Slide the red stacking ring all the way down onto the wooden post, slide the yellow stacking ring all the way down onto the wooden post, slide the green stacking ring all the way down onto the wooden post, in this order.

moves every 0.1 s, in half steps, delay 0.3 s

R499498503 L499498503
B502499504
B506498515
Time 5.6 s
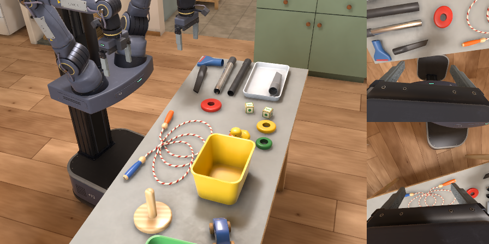C535 R435683595500600500556500583110e362618624 L499693661500600500444500417110e465619730

R500500500 L500500500 B511496530
B516495545
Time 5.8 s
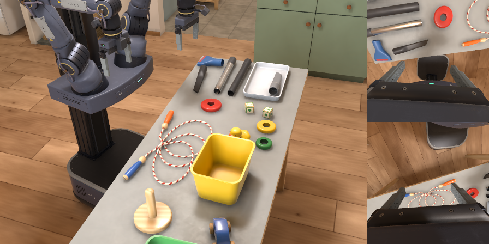C535 R435683595500600500556500583110e363618624 L499693661500600500445500417110e465619730

B521493557
B525492567
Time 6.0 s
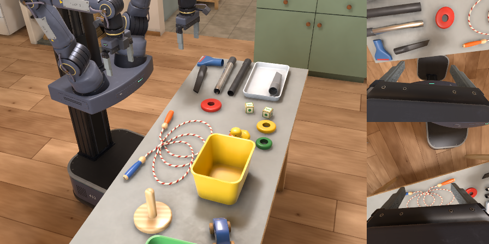C535 R439683595500600500553500585110e364618623 L501693663500600500447500415110e465619731

B527491572
B528491575
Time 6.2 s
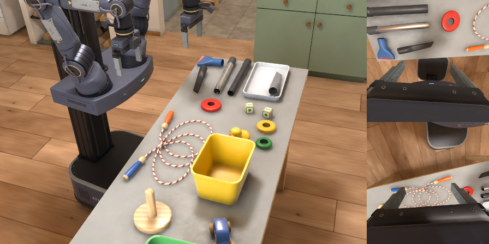C535 R448683596500600500547500588110e371618619 L505693668500600500453500412110e465619732

B527492572
B526492568
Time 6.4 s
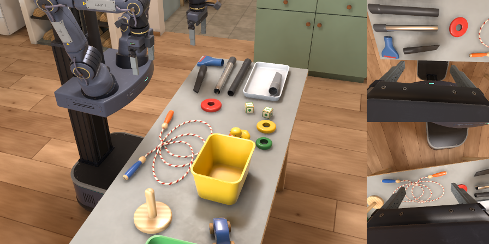C535 R462683597500600500538500593110e382618613 L512693674500600500462500407110e465619735

B523493561
B518494549
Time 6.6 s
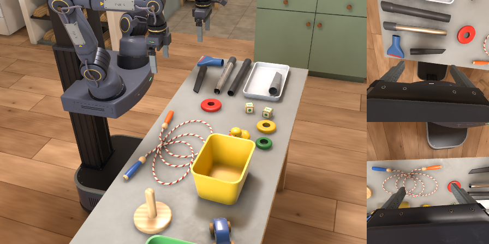C535 R477683600500600500528500596110e396618607 L517693682500600500473500404110e465619737

B514496537
B508497521
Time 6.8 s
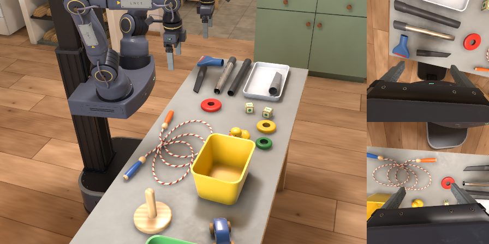C535 R490683604500600500518500598110e409618603 L522693690500600500482500402110e464619740

hold
hold
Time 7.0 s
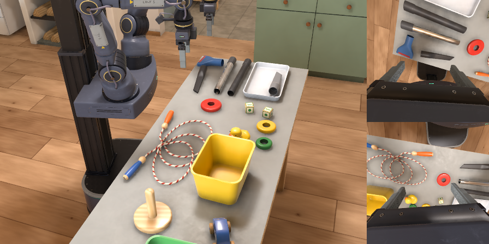C535 R498683608500600500511500599110e418618601 L525693696500600500489500401110e463619742

hold
hold
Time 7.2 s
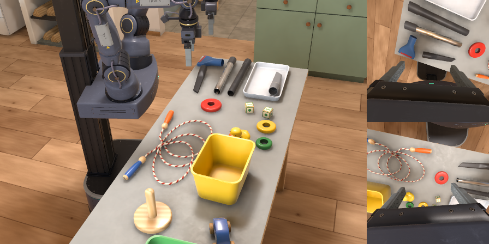C535 R501683610500600500509500600110e423618600 L526693698500600500491500400110e463619743

hold
hold
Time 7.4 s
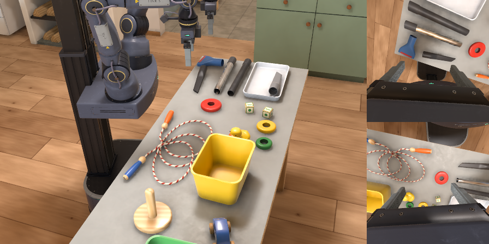C535 R500683609500600500509500600110e423618600 L525693698500600500491500400110e463619743

hold
R502506504499494503500
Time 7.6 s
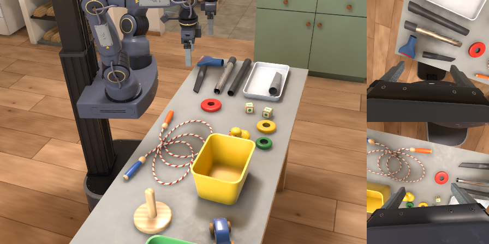C535 R501683609500600500509500600110e423618600 L525693698500600500491500400110e463619742

R507518510501486506500
R516538517501472513500
R523554523499460518500
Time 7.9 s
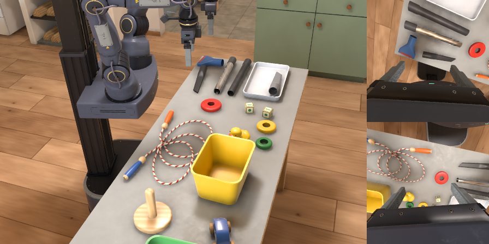C535 R501683609500600500509500600110e423618600 L525693698500600500491500400110e463619742

R530570531496448521500
R533578536493442525500
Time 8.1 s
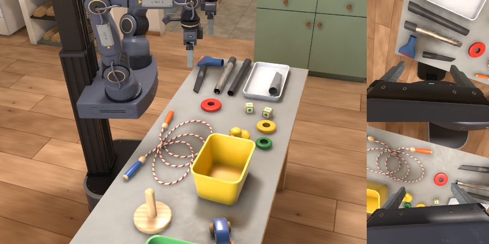C535 R502685611497600500502500600110e426618601 L525693698500600500491500400110e463619742

R535580537491440525500
R535582537489438524500
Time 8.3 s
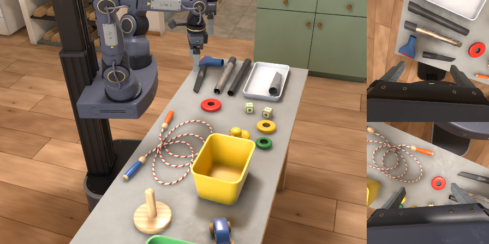C535 R505692613489599498485500599110e433618602 L525693698500600500491500400110e463619742

R535584535485438521500
R534584533484440518500
